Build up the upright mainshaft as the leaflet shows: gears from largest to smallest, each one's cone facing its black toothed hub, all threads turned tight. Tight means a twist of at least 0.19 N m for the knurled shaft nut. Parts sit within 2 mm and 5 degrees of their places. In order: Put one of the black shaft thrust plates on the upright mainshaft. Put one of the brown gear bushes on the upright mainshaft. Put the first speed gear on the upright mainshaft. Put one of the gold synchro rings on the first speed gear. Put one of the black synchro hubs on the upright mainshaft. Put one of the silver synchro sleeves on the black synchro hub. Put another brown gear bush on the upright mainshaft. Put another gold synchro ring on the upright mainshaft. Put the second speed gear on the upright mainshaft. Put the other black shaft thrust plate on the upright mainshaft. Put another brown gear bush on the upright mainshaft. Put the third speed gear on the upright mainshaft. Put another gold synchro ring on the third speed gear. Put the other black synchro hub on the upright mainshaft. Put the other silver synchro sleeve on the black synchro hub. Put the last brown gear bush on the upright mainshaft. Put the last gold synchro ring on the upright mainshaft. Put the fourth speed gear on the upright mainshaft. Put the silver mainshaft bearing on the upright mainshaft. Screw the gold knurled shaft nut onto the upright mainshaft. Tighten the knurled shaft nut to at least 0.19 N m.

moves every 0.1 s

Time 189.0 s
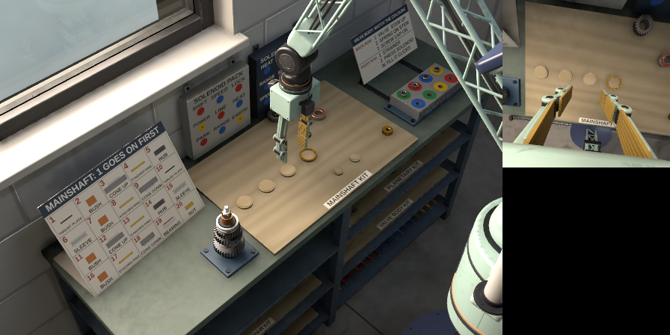C548 R517853584499600498572502569074e566666551

R529528544
R528529541
R521527532
R514523521
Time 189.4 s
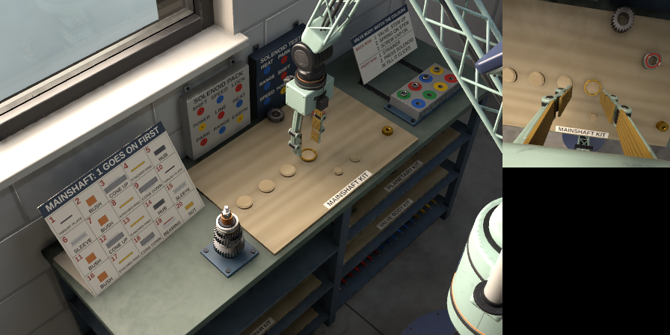C548 R528864601499600498572502569074e568674567

R506516510
R503511504
hold
hold
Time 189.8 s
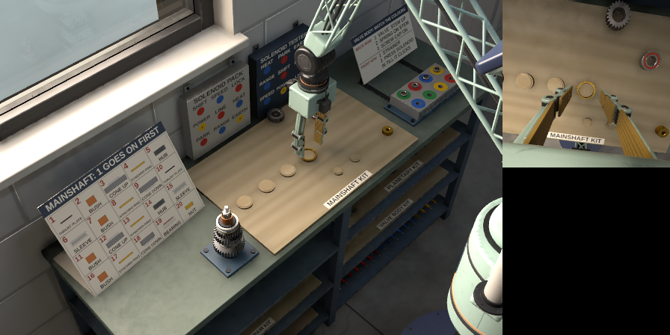C548 R530869603500600499572501569074e567677570

R500500500
hold
hold
hold
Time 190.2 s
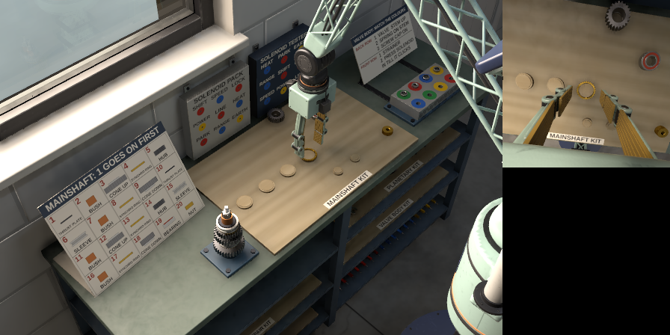C548 R530869603500600500572500569074e567677570

R500510500
R500519500
R499522500
R499515501
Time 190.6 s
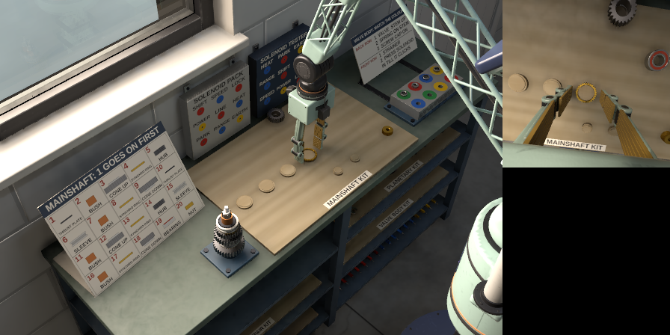C548 R530875603500600500572500569074e564681572

R500507500
hold
hold
R500499500500501500477
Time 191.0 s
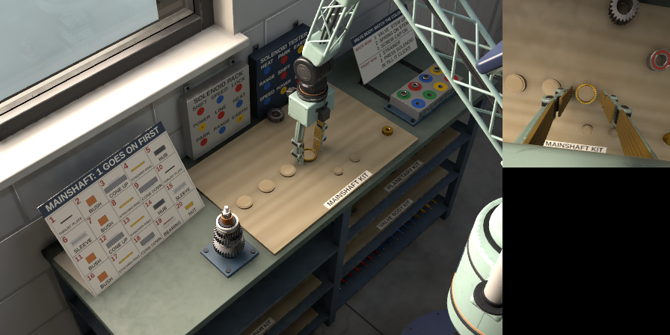C548 R530876603500600500572500569074e563683573

hold
R500500500500500500500
hold
hold
